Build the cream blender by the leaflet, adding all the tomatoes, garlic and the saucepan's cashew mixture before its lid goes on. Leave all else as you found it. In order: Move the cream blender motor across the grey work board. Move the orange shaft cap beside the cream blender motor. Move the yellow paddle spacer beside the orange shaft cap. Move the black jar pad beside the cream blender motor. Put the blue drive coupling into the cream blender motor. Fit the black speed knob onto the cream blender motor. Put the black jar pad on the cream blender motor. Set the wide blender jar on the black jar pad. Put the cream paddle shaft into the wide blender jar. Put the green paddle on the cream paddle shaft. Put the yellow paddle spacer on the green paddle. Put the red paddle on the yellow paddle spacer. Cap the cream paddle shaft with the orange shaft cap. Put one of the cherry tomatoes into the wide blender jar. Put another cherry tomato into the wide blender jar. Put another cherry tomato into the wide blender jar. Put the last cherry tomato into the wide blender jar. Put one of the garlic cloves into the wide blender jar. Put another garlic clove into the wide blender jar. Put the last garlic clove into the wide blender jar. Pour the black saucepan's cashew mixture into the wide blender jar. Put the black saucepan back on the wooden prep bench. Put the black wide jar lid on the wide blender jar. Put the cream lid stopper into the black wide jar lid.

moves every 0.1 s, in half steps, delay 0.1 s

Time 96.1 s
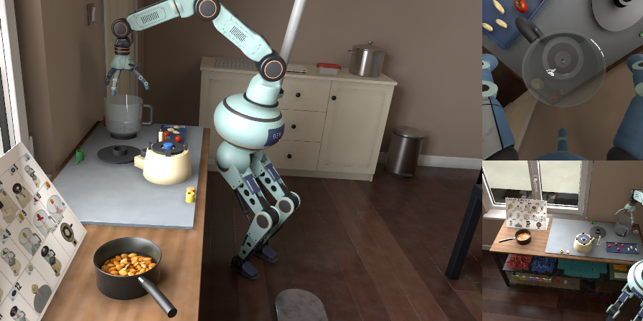C523 R390623694500600499408500460142t500399634i587550634m412551634e472532706

R500502500
hold
hold
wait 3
R503514494500498500500
R504528490500496500500
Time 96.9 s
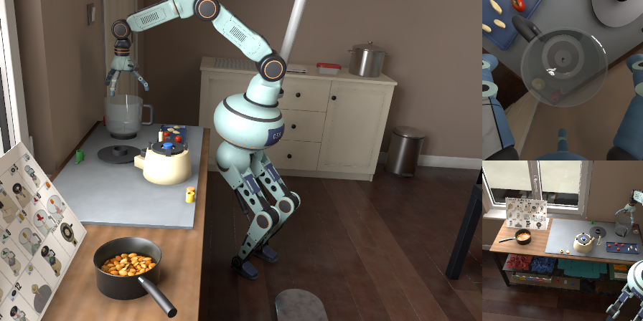C523 R390623694500600500407500462142t500399634i587550634m412551634e471533707

R503536491
R503540494t500508506i495497505m506497505
R503538497t500514510i489494509m511494509
R501528499t500514509
R500516500t500505503i492495506m508495506
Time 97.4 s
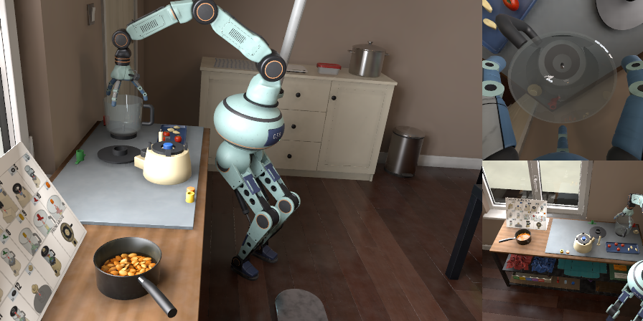C523 R391633692500600500408500461142t500408641i581547640m418547639e470536705

Rt500505502i492495504m509495504
Rt500516505i478487507m521488507
Rt500528508i464479509m535480509
Rt500529507i462478508m536479508
Rm536479508
Ri463477508
R500492500500502500500
R500480500500504500500
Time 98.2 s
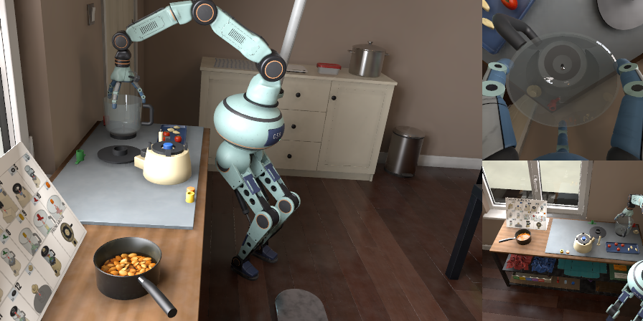C523 R391634692500600500408500461142t500414643i575545642m425544642e469536705

R501470499500510500500
R504466496500518500500
R507460490500528500500
R511456483500534500500
R519454474500536500500i464476508
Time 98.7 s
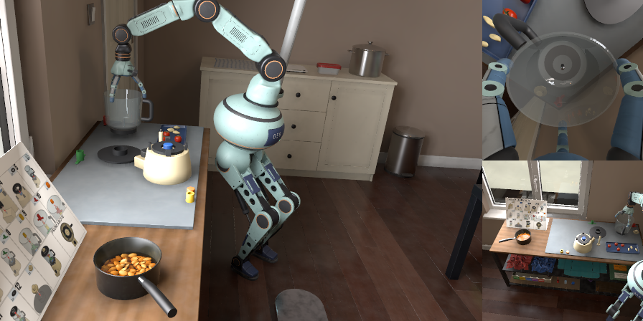C523 R392626691500600500403500477142t500414643i575544642m425544643e471533705

R524454465499536499500
R530456456499538499500
R535456448500538497500
R543456439501538499500
R548458430500536500500
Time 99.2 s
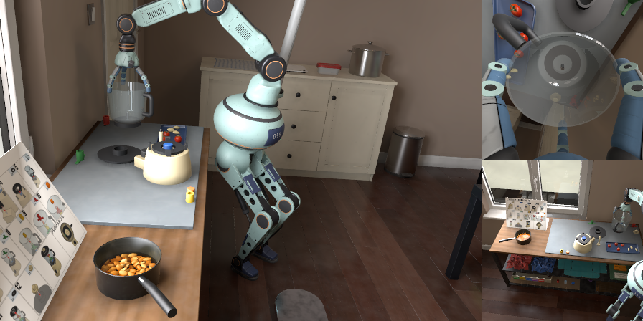C523 R399616681500600500400500509142t500414643i575544642m425544643e479527700

R550460426499534499500
R550466429499532499500
R544472438499530499500
R538476445499526499500
R538476445499530499500
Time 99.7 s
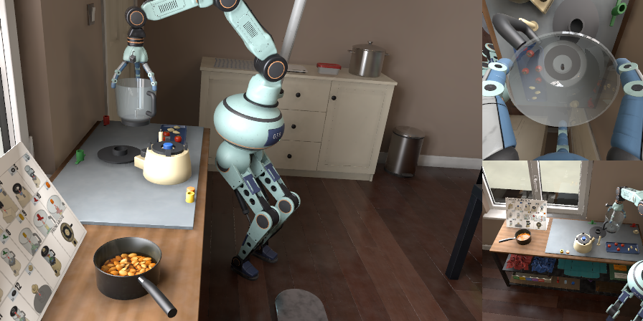C523 R412607661500600500409500543142t500414643i576544642m425544643e489521693

R542476440499534499500
R546472433499536499500
R546472433499536499500
R547472432500538500500i465476508m535480508
R546474433500538500500
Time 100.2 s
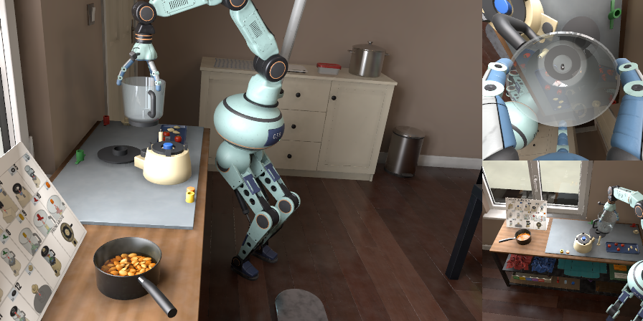C523 R424601644500600500428500569142t500414643i576544642m425544643e497519687

R543476439499534499500
R539476446499530499500
R539476443499528499500
R542476438499528499500
R548476430499532499500
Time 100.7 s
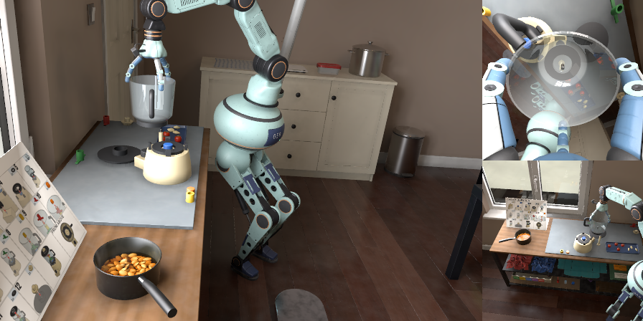C523 R435595628500600500452500588142t500414643i576544642m425544643e503518680

R551478427499534499500
R548484430499536499500
R543492439499538499500
R535500448500538500500
R531506455500538500500
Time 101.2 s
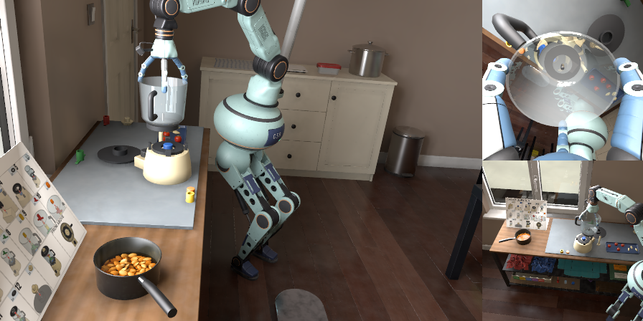C523 R447591611500600500481500598142t500414643i576544642m425544643e507521673

R524514465499536499500
R519518474499536499500
R512520484499532499500
R508520491499526501500
R503516497499518501500
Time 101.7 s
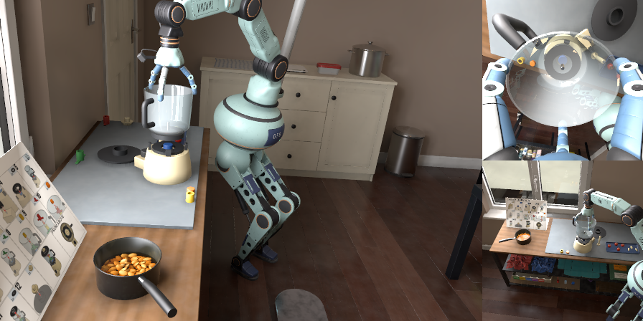C523 R453596602501600500515500599142t500414643i576544642m425544643e509525668

R501510499500512500500
R500504500500506500500
hold
Rt501528507i465476508m534479508
hold
hold
